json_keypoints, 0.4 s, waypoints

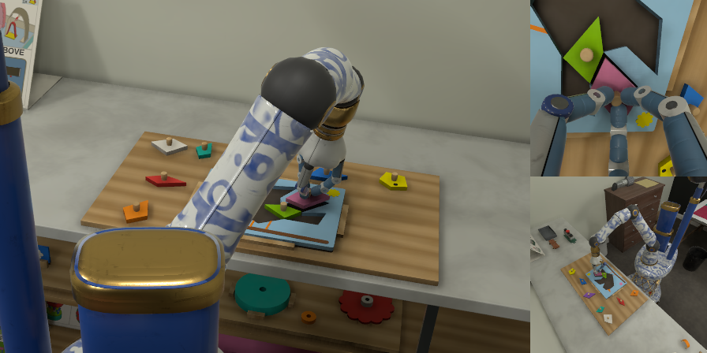R 474 -266 862, 21 11 -97, 79 -60 11, 8, tips 0 -14 147, 10 6 146, -10 6 146. Base. Camera -717 -37 1643, 84 -10 -53, -8 -99 6
{"arm": {"points": [448.1, -278.8, 978.3, 462.4, -257.2, 860.3, 484.9, -274.4, 863.3], "thumb": [0.0, -14.2, 146.5], "index": [9.7, 5.5, 146.2], "middle": [-9.8, 5.8, 145.8]}, "base": [0.0, 0.0, 0.000]}

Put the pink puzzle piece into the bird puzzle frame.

{"arm": {"points": [466.6, -276.9, 975.9, 470.3, -259.0, 856.9, 486.0, -271.4, 857.2], "thumb": [0.0, -11.1, 145.3], "index": [7.5, 3.6, 145.1], "middle": [-7.7, 4.2, 144.4]}, "base": [0.0, -0.5, 0.000]}
